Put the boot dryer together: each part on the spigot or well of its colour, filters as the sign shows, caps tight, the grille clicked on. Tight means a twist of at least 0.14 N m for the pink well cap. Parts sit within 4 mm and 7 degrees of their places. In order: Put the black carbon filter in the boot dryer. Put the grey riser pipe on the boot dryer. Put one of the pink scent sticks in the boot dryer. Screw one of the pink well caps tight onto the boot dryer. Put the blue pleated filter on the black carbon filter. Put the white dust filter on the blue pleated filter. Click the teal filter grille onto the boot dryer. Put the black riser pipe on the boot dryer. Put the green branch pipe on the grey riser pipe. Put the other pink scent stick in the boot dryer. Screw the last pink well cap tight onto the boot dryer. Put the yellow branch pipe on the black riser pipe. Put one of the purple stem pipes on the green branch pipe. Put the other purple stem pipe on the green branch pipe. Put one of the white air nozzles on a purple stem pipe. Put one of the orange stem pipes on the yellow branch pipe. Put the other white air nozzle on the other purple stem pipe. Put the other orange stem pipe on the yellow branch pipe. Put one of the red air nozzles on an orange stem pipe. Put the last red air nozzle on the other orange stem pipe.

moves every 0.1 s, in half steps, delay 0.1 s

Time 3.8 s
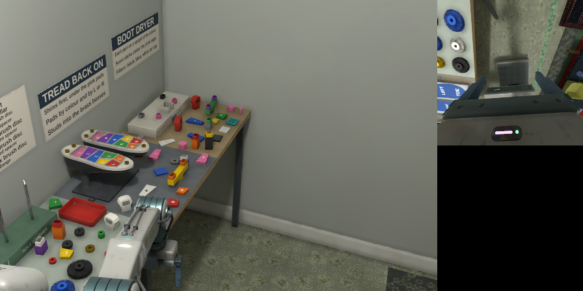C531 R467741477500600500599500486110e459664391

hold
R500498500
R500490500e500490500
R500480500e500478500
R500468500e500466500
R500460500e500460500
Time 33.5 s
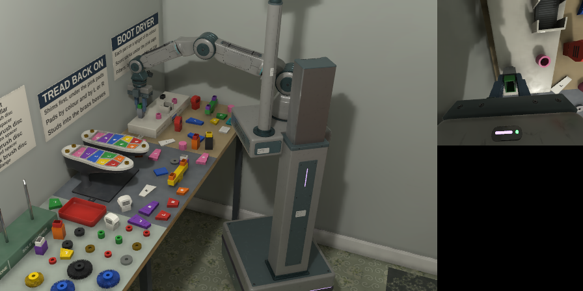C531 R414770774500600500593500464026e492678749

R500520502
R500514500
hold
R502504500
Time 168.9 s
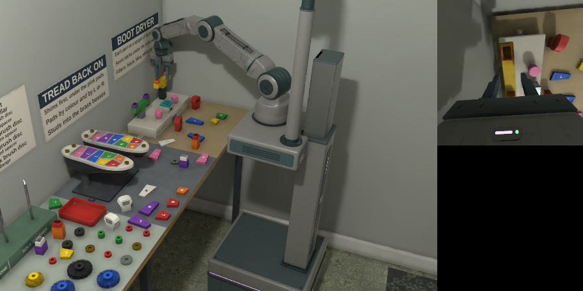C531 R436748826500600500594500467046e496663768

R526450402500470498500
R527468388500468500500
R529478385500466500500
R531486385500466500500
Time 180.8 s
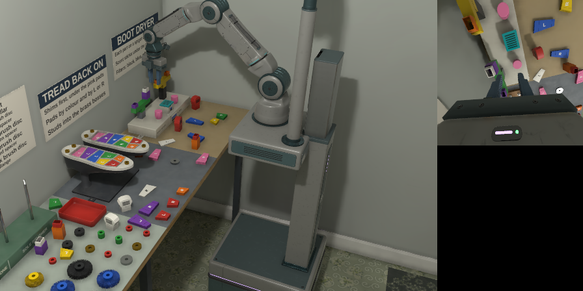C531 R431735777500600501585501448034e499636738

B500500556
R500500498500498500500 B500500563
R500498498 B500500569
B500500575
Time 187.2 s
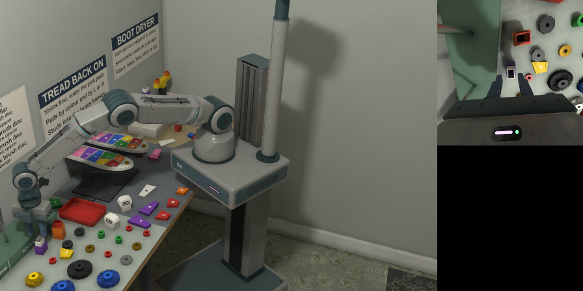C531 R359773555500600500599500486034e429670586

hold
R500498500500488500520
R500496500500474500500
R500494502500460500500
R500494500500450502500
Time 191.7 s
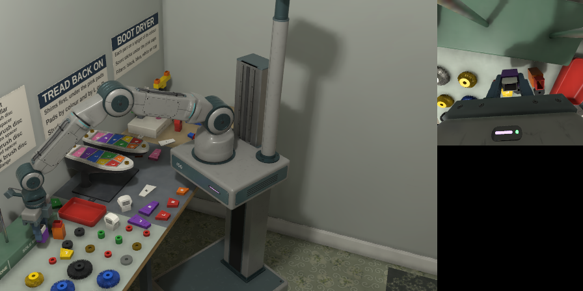C531 R362772558499600500511500599034e424667596

R546410543500476500500
R546412545502474498500e537410550
R546412545502474498500
R544412545500474498500
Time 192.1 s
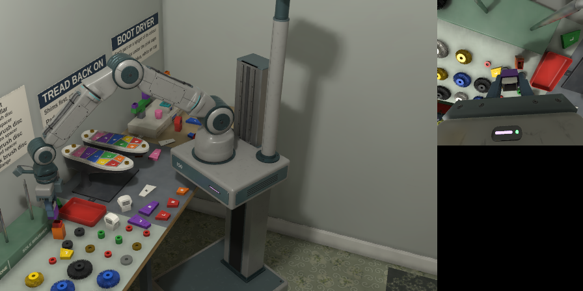C531 R372754567500600500494500600034e431647605

R544414541500476500500
R541418538500480500500
R534434531502484500500
R524452522502488498500
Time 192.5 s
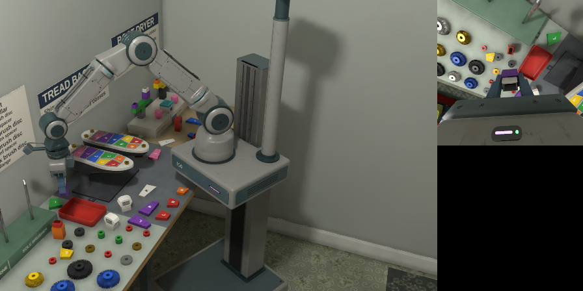C531 R380737575499600499478500598034e441632614

R512474512
hold
hold
hold
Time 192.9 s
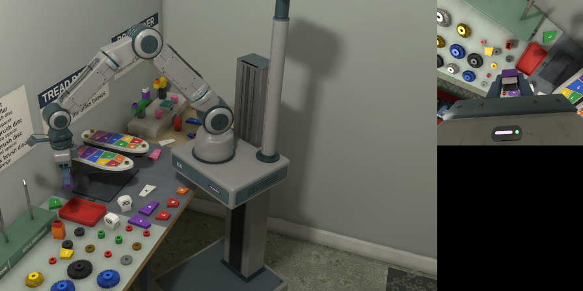C531 R382733577500600500474500597034e445628617

R500500500 B499500498
B497500491
B493500481
B489500469
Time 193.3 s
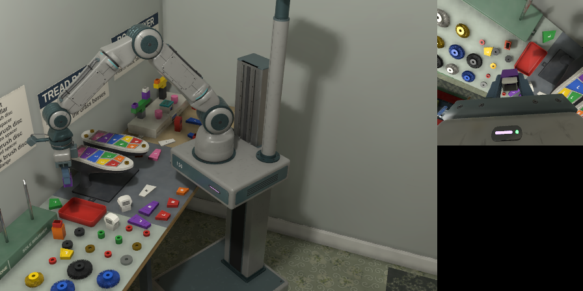C531 R382733579500600500476500597034e445628618

R499500504 B485501459
B482501450
B479501443
R500498502 B476501436
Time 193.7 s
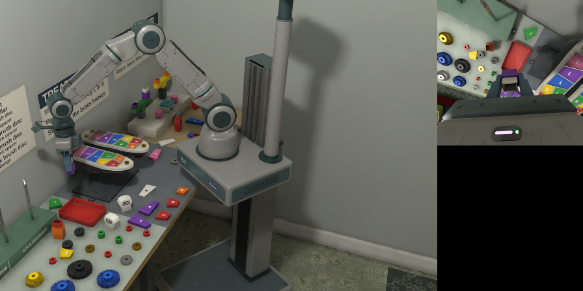C531 R379733600500600500487500599034e447628629

B473502429
B471502422
B470502418
B469503416
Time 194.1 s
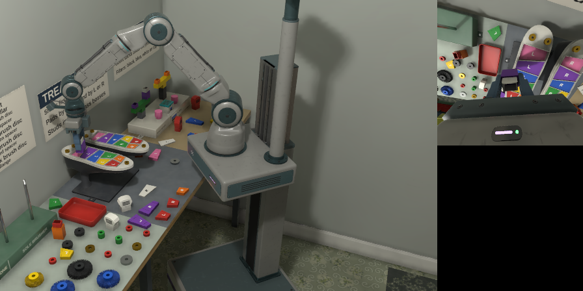C531 R381733635500600500508500600034e453628649

R500500500 B468503414
B468503413
B469503416
B469503417
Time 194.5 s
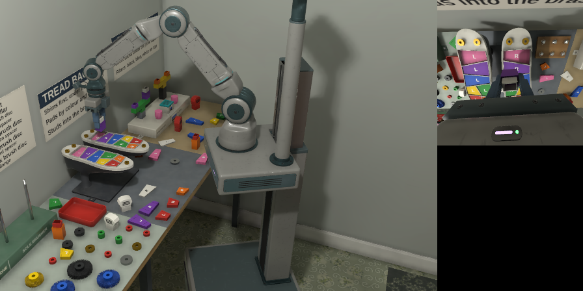C531 R393733675500600500532500595034e465628671

B470503420
B471502425
B474502430
R500500498 B476502437
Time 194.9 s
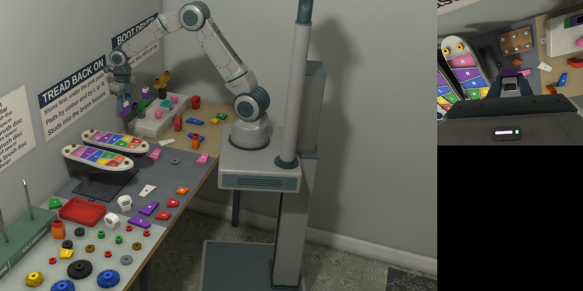C531 R411733708500600500552500585034e482628689

R500500498 B479502443
B482501452
B486501462
R497500496 B489501471
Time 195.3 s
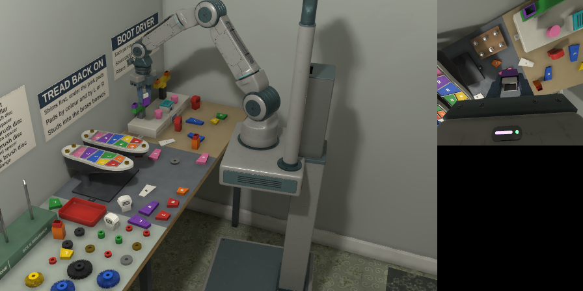C531 R429733728500600500565500576034e496628699

B493501480
B497501490
R498500498
hold
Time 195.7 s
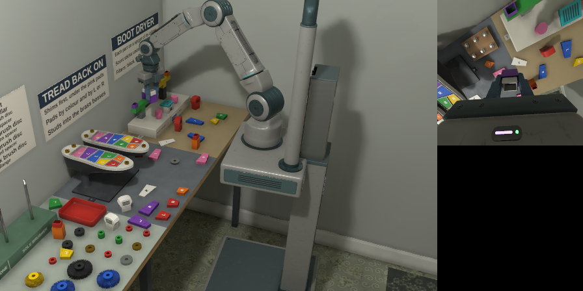C531 R434733733500600500568500573034e501628702

hold
hold
R485500519500494500500 B500500500
R466502538500486500500
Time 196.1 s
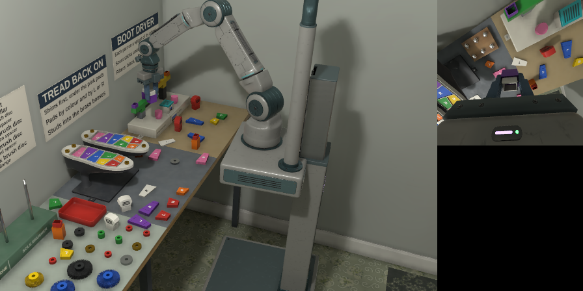C531 R434733733500600500568500573034e501628702

R448504562500474500500
R436504578500466500500
R430500587500462502500
R429500585500462502500
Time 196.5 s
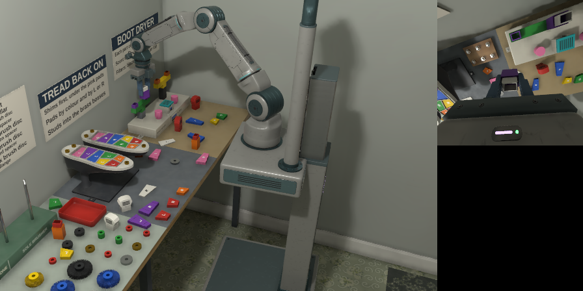C531 R423733747501600500553500585034e495637709

R441508569500468502500
R458518550500476502500
R476526528
R492528512
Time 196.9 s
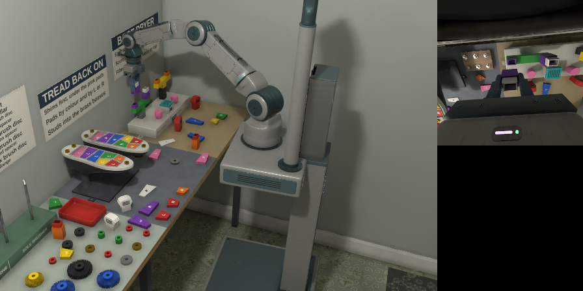C531 R412735759500600499534501594034e486653717

R500524500502500500500
R500518498
R500510500
R500506500
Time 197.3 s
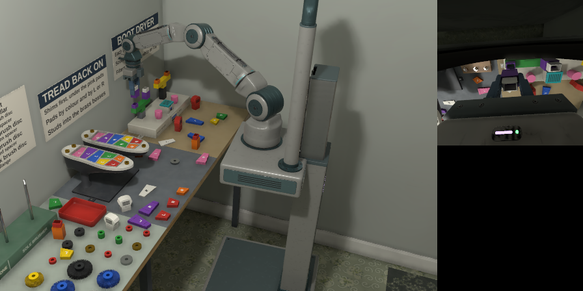C531 R411740760500600500534500594034e485656718

hold
hold
hold
R498512502
R496524503
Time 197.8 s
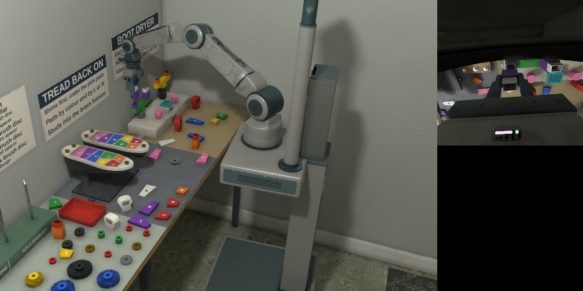C531 R411740760500600500534500594034e485657718

R495540505498502500500
R493544505
R497538505
R498528500
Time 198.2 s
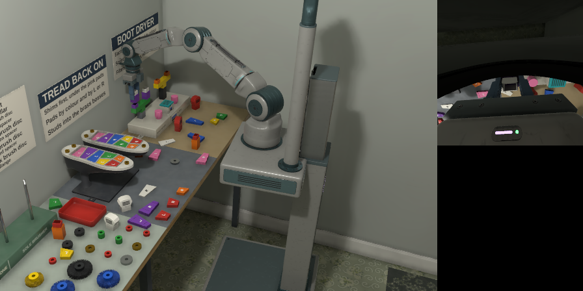C531 R410747761500600499535501594034e483661720

R500522498
R500524498500502502500
R500520500
R500514500
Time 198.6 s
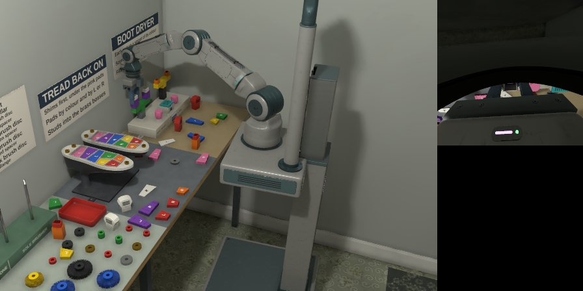C531 R410753761500600499535501594034e482664720

hold
R500504500
hold
hold
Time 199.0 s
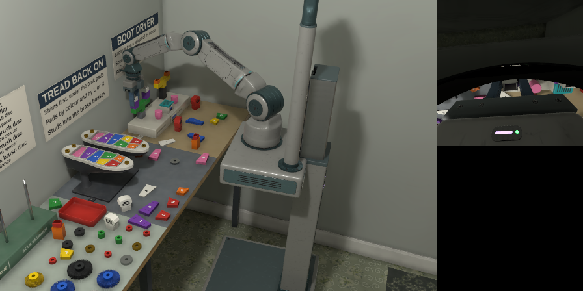C531 R410754761499600500536501593034e482664721

R500504502500500498514
hold
hold
hold
R502486498
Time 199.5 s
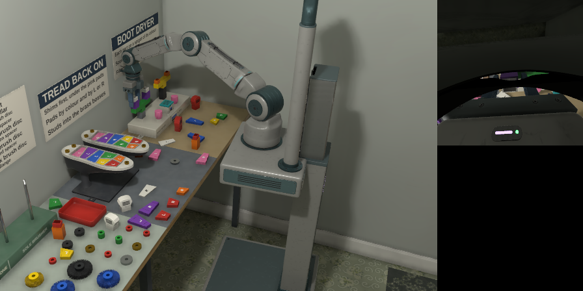C531 R410755761500600499536500593048e481665721

R500462498
R501434492
R501416482
R500418455500500500497
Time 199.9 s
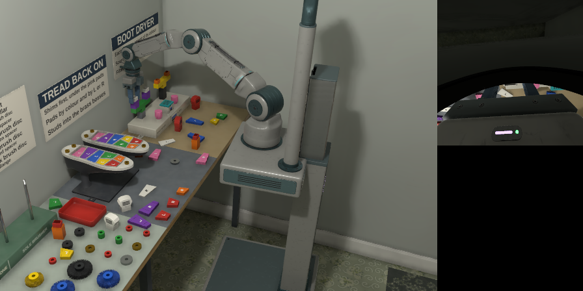C531 R410748760500600499536500593048e482661720

R501432425
R503450400500502500500e523428456
R505466388
R504478384500502500500
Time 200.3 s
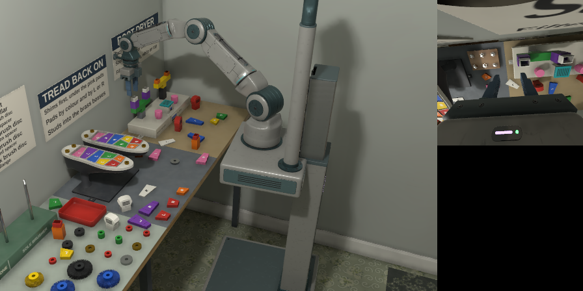C531 R410734747500600500536500593045e486648712

R504484382
R504488382500502498500
R504492382
R504494382500502500500
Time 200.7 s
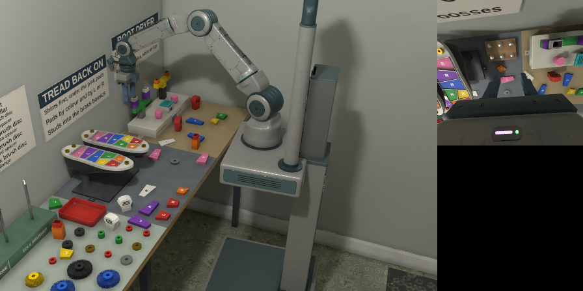C531 R411730723500600500537500593045e489637701

R504496380500502500500
R506498381
R504500382498502500500
R504500382
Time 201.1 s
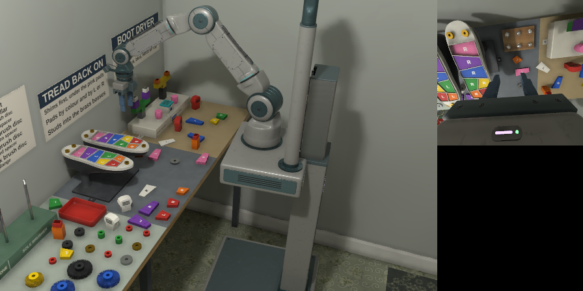C531 R412730699500600500539500592045e490631689

R504502382500502500500
R504504382500502498500
R504506382500504498500
R504508382e491500457
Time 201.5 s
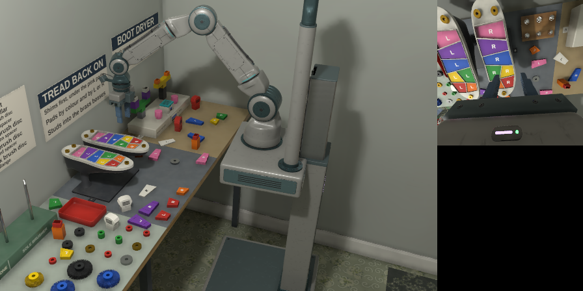C531 R413730675500600500540500592045e489628679

R504510382e489504457
R504512384500502500500
R504514382
R504516382500502500500
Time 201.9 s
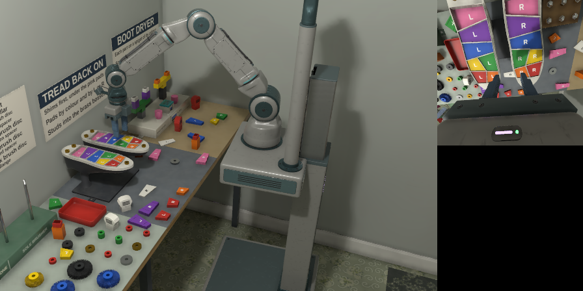C531 R413732651500600500542500591045e487629669

R504518384498502500500
R505524386
R505526386500502500500
R505534386500502500500
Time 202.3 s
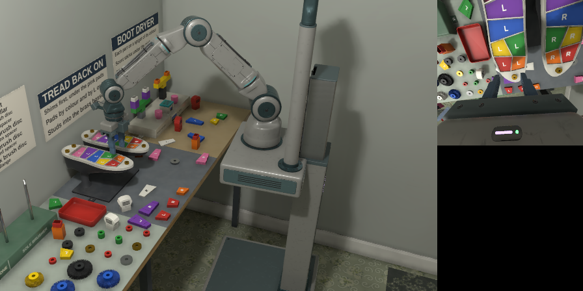C531 R414736627500600500543500590045e483633658

R503540388
R504550396500502500500
R504560402500502500500
R504576414
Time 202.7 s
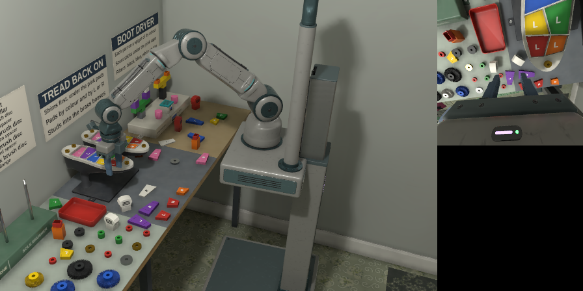C531 R415744604500600500544500590045e478640644

R502590431498502500500
R502592453e472562464
R502586473500502502500e476556476
R500568488e481544485
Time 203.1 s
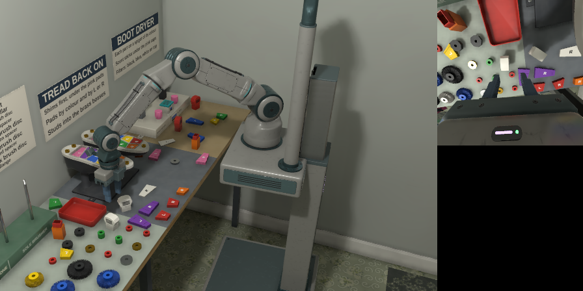C531 R415761589501600500545500589045e473653633

R501550496e488530490
R500532500e491518495
R500518500e495510497
Re498504498
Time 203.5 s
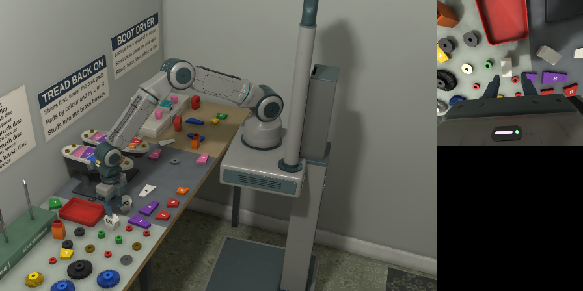C531 R416772587500600500546500589045e470660631

hold
R500500502
hold
hold
